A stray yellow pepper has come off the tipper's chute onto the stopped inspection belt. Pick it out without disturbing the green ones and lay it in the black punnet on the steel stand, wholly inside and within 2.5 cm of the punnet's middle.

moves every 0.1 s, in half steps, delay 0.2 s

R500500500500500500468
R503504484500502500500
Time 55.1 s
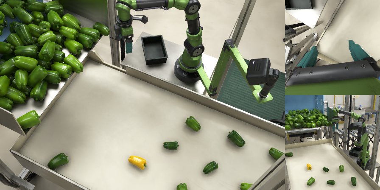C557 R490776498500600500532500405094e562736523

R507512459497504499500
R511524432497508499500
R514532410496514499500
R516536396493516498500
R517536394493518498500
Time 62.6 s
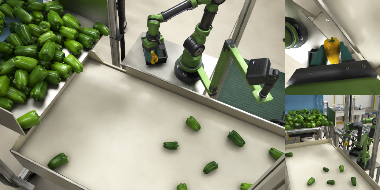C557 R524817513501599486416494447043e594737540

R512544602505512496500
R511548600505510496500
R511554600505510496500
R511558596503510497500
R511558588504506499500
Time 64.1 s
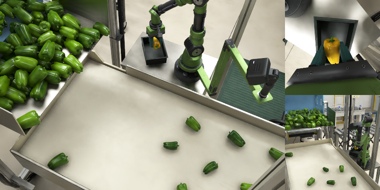C557 R530845560504599491409500459043e576735533

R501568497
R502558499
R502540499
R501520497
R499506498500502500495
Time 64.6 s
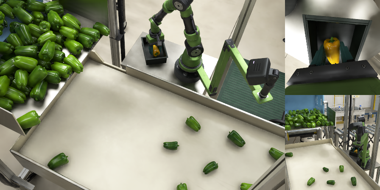C557 R530861559504599491409500459043e555738530

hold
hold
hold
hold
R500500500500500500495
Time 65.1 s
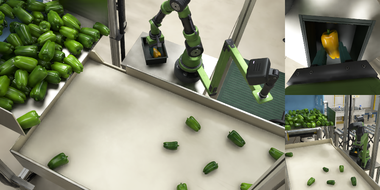C557 R530862559504599491408500460037e552739530

hold
hold
R500500500500500500518
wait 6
R504502492
R506504483
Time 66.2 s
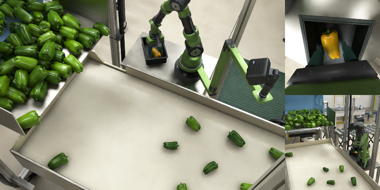C557 R530862559504599491408500460054e552739530

R509504478500500500497
R510504479
R506502487
hold
hold
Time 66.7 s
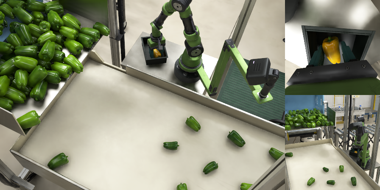C557 R532863555504600491408500460051e553739529

R500500500500500500495
hold
R500500500500500500495
hold
R500500500500500500495
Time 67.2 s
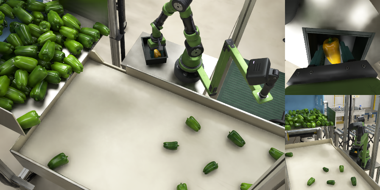C557 R532863554504599491408500460042e554738529

hold
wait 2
R499492503500500500495
R498484505
R497484514
R497490520
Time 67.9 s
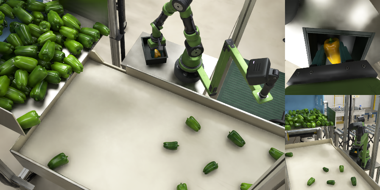C557 R532863554504599491408500460040e555738529

R495502521
R494512519
R496514512
R498512505
hold
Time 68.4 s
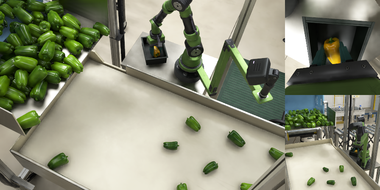C557 R531862559504599491408500460039e553739530

hold
hold
R500500500500500500516
hold
hold
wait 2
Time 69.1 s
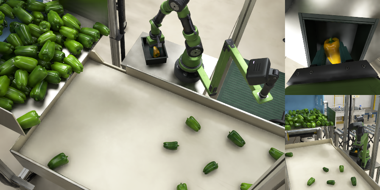C557 R531863559504599491408500460039e551740531

hold
R501488502
R499466503
R496438501
R497414503
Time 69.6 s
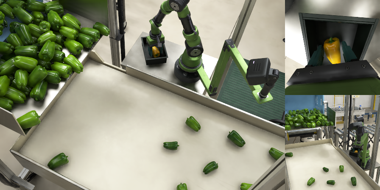C557 R531862560504599491408500460055e552739531

R499406504500500500539
R499410504
R499424504
R499444504
R501468502
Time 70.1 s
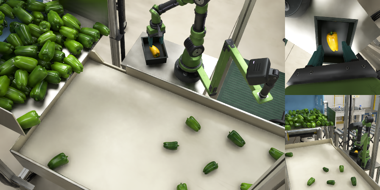C557 R530841560504600491408500460055e580735535

R500488500
hold
hold
hold
hold
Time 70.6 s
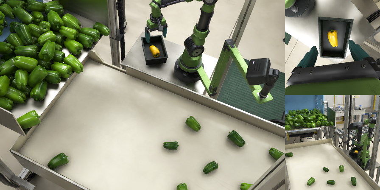C557 R530833561504600491408500460094e588735537

hold
hold
hold
hold
hold
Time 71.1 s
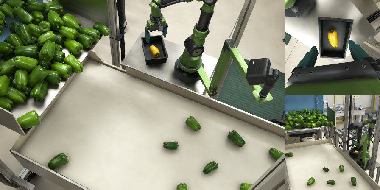C557 R530833561504599491408500460094e587735537

hold
hold
hold
hold
hold
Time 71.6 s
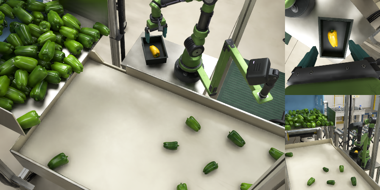C557 R530833561504599491408500460094e587735537

done
